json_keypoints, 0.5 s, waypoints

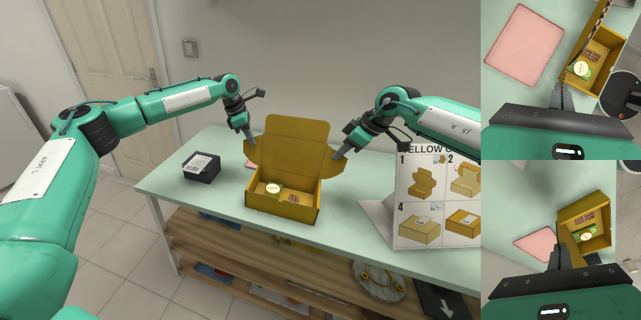R 729 -71 193, 13 40 -91, -95 31 0, 2. L 730 208 188, 13 -40 -91, -95 -31 0, 2. Base. Head 21 34. Camera 138 32 533, 77 29 -57, 35 -94 0
{"right": {"points": [713.5, -119.1, 301.3, 739.6, -74.2, 192.5, 718.9, -67.4, 192.6]}, "left": {"points": [713.8, 256.2, 297.1, 719.1, 204.5, 188.4, 740.1, 211.3, 188.4]}, "base": [0.0, 0.0, 0.000], "head": [0.359, 0.600]}

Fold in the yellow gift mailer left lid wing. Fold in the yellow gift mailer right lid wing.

{"right": {"points": [671.8, -88.1, 301.5, 717.7, -65.2, 192.5, 705.8, -49.1, 192.7]}, "left": {"points": [672.5, 224.9, 294.6, 706.0, 186.8, 185.5, 718.0, 202.8, 185.3]}, "base": [0.0, -0.1, 0.000]}
